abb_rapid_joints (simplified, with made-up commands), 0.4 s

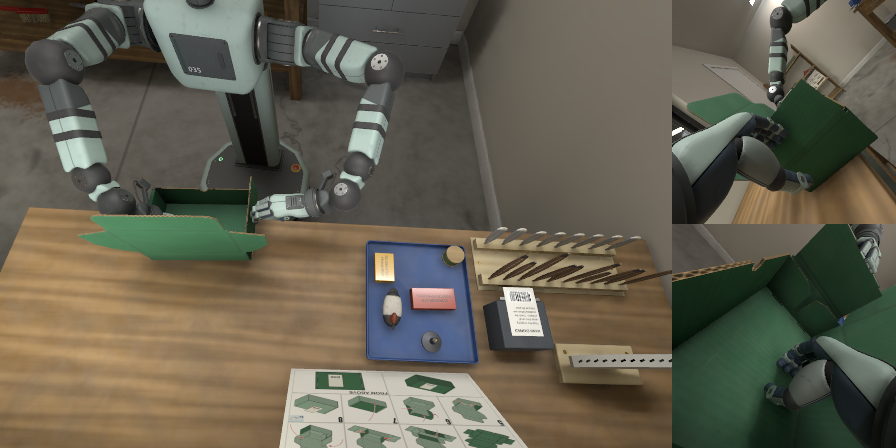R joints 116 -1 19 70 -26 -37 -62, 551 18 834, 0 1 -100, 3 100 1, 27, tips 14 22 103, 17 61 104, 4 63 104, -10 66 102. L joints 125 59 34 88 -10 -56 -92, 512 230 936, 10 -50 -86, -16 85 -51, 59, tips 12 -4 105, 17 -75 106, 3 -75 105, -10 -75 102. Torso joints 630. Base. Camera 857 367 1687, -41 3 -91, -9 99 7
T_ROB_R: MoveAbsJ [115.7,-1.0,18.8,69.6,-26.3,-37.3,-62.2], v10, fine, tool0;
T_ROB_R: g_MoveTo 27.3;
T_ROB_R: Set_thumb [13.6,22.3,102.9];
T_ROB_R: Set_index [17.4,61.4,104.4];
T_ROB_R: Set_middle [3.8,63.1,104.4];
T_ROB_R: Set_ring [-10.1,65.7,101.7];
T_ROB_L: MoveAbsJ [124.6,59.2,34.3,88.4,-10.0,-56.2,-92.4], v10, fine, tool0;
T_ROB_L: g_MoveTo 58.5;
T_ROB_L: Set_thumb [12.1,-3.9,104.7];
T_ROB_L: Set_index [17.2,-74.7,105.5];
T_ROB_L: Set_middle [3.5,-75.4,105.4];
T_ROB_L: Set_ring [-10.4,-75.3,102.0];
Set_torso [629.7];
Set_base [0.0,0.0,0.0];

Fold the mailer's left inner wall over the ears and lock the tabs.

T_ROB_R: MoveAbsJ [113.9,-1.3,18.2,69.0,-25.9,-37.0,-62.8], v30, fine, tool0;
T_ROB_R: g_MoveTo 38.5;
T_ROB_R: Set_thumb [12.6,13.7,104.6];
T_ROB_R: Set_index [17.4,65.2,105.3];
T_ROB_R: Set_middle [3.6,64.3,104.9];
T_ROB_L: MoveAbsJ [126.9,54.0,33.4,89.6,-8.1,-54.3,-92.5], v80, fine, tool0;
T_ROB_L: g_MoveTo 58.2;
T_ROB_L: Set_thumb [12.2,-4.0,104.7];
T_ROB_L: Set_index [17.4,-74.7,105.5];
T_ROB_L: Set_middle [3.4,-74.8,105.4];
T_ROB_L: Set_ring [-10.8,-74.8,102.0];
Set_torso [628.7];
